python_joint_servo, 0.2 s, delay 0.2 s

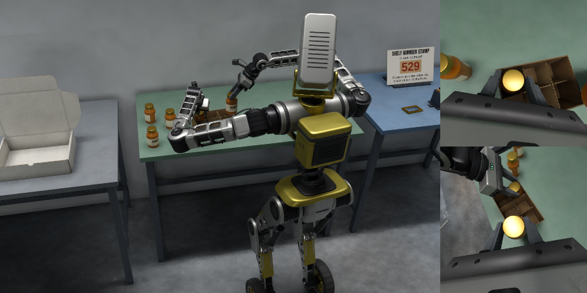R joints 105 6 -96 88 -84 51 16, 451 160 213, 22 55 -81, 93 -37 -1, 42. L joints 45 64 -43 105 -109 63 5, 524 297 103, 53 -27 -81, -46 -89 -1, 51. Torso joints 384. Base. Camera -1128 790 1174, 75 -27 -60, -34 -94 1
right.servo_j([1.836, 0.107, -1.675, 1.530, -1.459, 0.895, 0.275])
right.gripper.move(0.042)
left.servo_j([0.791, 1.124, -0.747, 1.828, -1.901, 1.104, 0.079])
left.gripper.move(0.051)
torso.move(0.384)
base.move(0.000, 0.000, 0.000)

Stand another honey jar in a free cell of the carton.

right.servo_j([1.827, 0.060, -1.666, 1.469, -1.446, 0.905, 0.243])
right.gripper.move(0.031)
left.servo_j([0.891, 1.128, -0.704, 1.778, -1.871, 1.205, 0.107])
left.gripper.move(0.064)
